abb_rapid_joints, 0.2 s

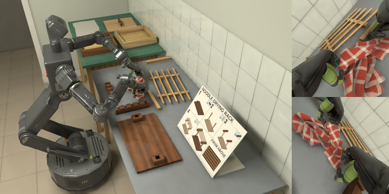R joints 45 55 -45 114 59 -66 17, 488 -209 28, 3 2 -100, 86 51 3, 18, tips 17 24 107, 17 71 108, 6 43 74, -10 40 66, -22 40 60. L joints 89 18 -97 94 52 -68 72, 535 -23 43, 1 0 -100, -97 25 -1, 11, tips 17 -27 107, 18 -62 108, 6 -43 74, -10 -40 66, -21 -39 60. Torso joints 328. Base. Camera 61 -1750 1166, 24 77 -59, 95 -32 -3
T_ROB_R: MoveAbsJ [44.8,55.0,-45.2,113.6,58.7,-66.4,16.7], vmax, fine, tool0;
T_ROB_R: g_MoveTo 18.4;
T_ROB_R: Set_thumb [16.7,23.6,106.5];
T_ROB_R: Set_index [17.3,70.6,107.5];
T_ROB_R: Set_middle [6.0,43.4,74.5];
T_ROB_R: Set_ring [-9.9,40.0,66.1];
T_ROB_R: Set_little [-21.6,39.5,59.6];
T_ROB_L: MoveAbsJ [88.7,17.7,-97.0,94.4,52.2,-67.6,71.8], vmax, fine, tool0;
T_ROB_L: g_MoveTo 10.6;
T_ROB_L: Set_thumb [17.0,-27.2,106.7];
T_ROB_L: Set_index [17.7,-62.3,108.1];
T_ROB_L: Set_middle [6.1,-43.2,74.4];
T_ROB_L: Set_ring [-9.8,-40.2,65.9];
T_ROB_L: Set_little [-21.2,-39.0,59.8];
Set_torso [327.7];
Set_base [0.0,0.0,0.0];

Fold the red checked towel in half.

T_ROB_R: Set_thumb [17.3,23.7,106.6];
T_ROB_R: Set_index [17.3,70.7,107.5];
T_ROB_R: Set_middle [6.0,43.4,74.6];
T_ROB_R: Set_ring [-9.7,40.1,66.5];
T_ROB_R: Set_little [-21.3,39.7,59.8];
T_ROB_L: g_MoveTo 4.8;
T_ROB_L: Set_thumb [18.0,-31.2,106.7];
T_ROB_L: Set_index [18.7,-57.3,108.1];
T_ROB_L: Set_middle [6.1,-43.3,74.6];
T_ROB_L: Set_ring [-9.9,-40.3,66.6];
T_ROB_L: Set_little [-20.6,-39.1,60.0];
